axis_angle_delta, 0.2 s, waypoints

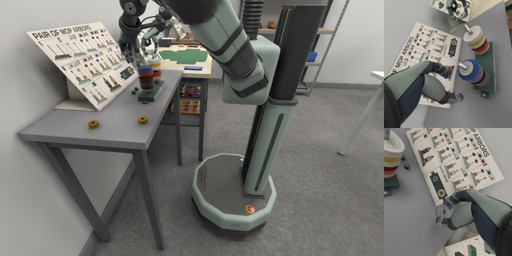R 509 -219 950, 1 0 -100, 90 43 1, 31, tips 13 18 104, 20 61 105, 5 61 105, -8 36 47. L 464 108 984, 0 0 -100, -73 68 0, 52, tips 13 -7 105, 20 -72 105, 5 -72 105, -8 -35 52. Base. Camera 177 740 1150, 9 -81 -57, -99 -11 0

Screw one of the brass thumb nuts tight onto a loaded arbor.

right position: -1.6 4.3 3.2; rotation: 0.41 0.77 0.49 0.2; gripper: 1.6; thumb: 0.1 0.9 -0.2; index: -0.1 -0.4 -0.1; middle: 0.0 -0.5 -0.1; ring: 0.0 -0.1 0.1
left position: 2.0 4.2 -0.9; rotation: 0.00 0.01 1.00 3.8; gripper: 5.5; thumb: -0.1 0.2 0.0; index: 0.0 -0.1 0.0; middle: 0.0 -0.1 0.0; ring: 0.0 0.1 0.3
base: 0.0 0.0 0.0
